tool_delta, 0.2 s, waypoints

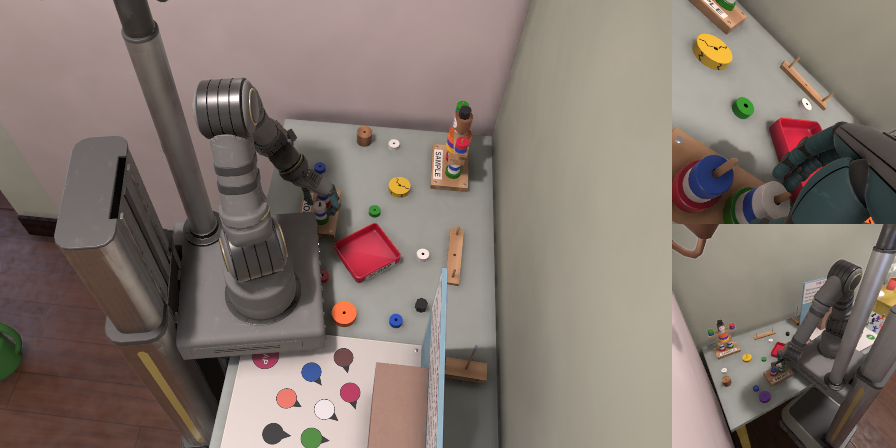R -43 1135 827, -1 100 -2, 93 0 -38, 36, tips 13 15 104, 18 64 105, 3 64 105. Base. Camera 1961, -1 83 56, 100 1 0

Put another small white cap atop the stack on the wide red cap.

R505502474500500498503t500498500i500501500m500501500 B500500500
